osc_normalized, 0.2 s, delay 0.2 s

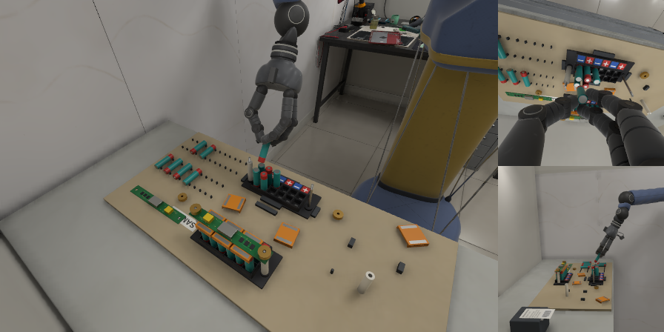R 690 -524 165, 52 1 -85, 0 100 1, 2, tips 0 -15 176, 15 17 180, -15 4 176. Base. Camera 1147 -312 529, -64 -37 -67, -46 88 -5

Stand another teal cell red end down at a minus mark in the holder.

[0.087, 0.058, -0.005, -0.004, 0.217, 0.070, 1.00, 0.000, 0.000, 0.000, 0.000, 0.000, 0.000, 0.000, 0.000, 0.000, 0.000, 0.000, 0.000]
